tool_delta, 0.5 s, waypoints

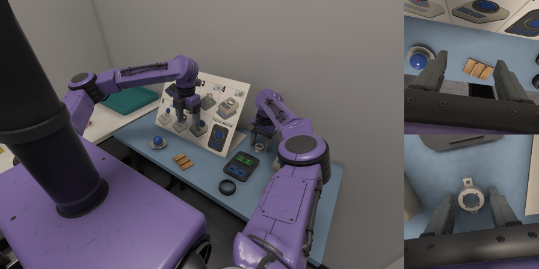R 232 533 610, 0 100 0, -79 0 61, 52. L -63 417 623, 0 100 0, 79 0 -61, 72. Base. Camera 1348, -1 61 79, 100 2 0

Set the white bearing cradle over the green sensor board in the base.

R500499501500500500482 L500500500500500500500 B500500500
